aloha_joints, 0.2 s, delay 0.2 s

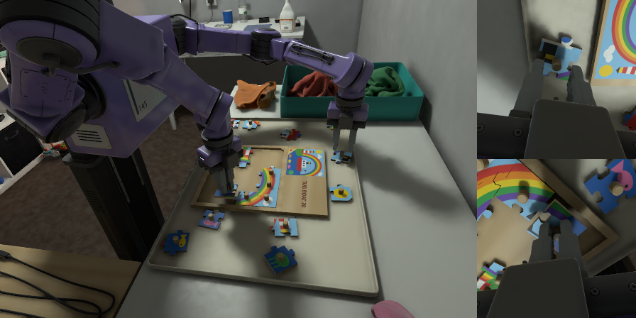R joints 134 24 40 133 -58 -53 129, 334 -104 54, -1 1 -100, -53 -85 0, 11. L joints 78 24 99 68 -67 -109 -16, 603 127 46, 0 0 -100, -100 8 0, 30. Torso joints 662. Base. Camera 575 -615 534, -29 76 -58, 95 29 -10
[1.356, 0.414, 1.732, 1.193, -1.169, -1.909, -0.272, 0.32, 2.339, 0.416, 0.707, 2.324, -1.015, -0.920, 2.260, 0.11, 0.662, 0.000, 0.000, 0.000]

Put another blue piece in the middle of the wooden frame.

[1.335, 0.408, 1.725, 1.182, -1.198, -1.877, -0.291, 0.32, 2.314, 0.393, 0.688, 2.317, -1.061, -0.885, 2.274, 0.07, 0.662, 0.000, 0.000, 0.000]
